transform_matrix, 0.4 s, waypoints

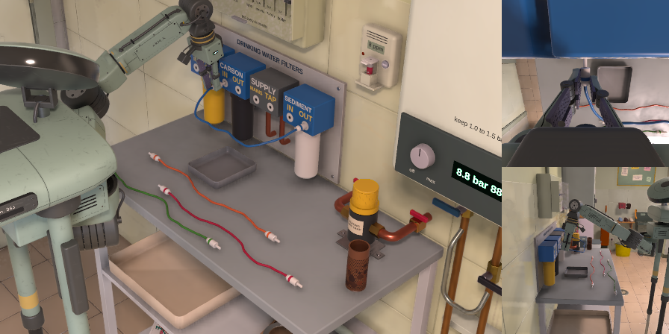R 764 276 215, 24 6 -97, 4 -100 -5, 14. Base. Camera -373 -1306 1190, 53 66 -54, 78 -62 0
matrix: 0.969 0.040 0.243 0.764 0.026 -0.998 0.059 0.276 0.245 -0.051 -0.968 0.215; gripper: 0.014
base: 0.000 0.000 0.000

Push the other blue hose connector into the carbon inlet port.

matrix: 0.954 0.042 0.297 0.791 0.025 -0.998 0.062 0.277 0.299 -0.052 -0.953 0.213; gripper: 0.000
base: -0.001 0.000 0.001
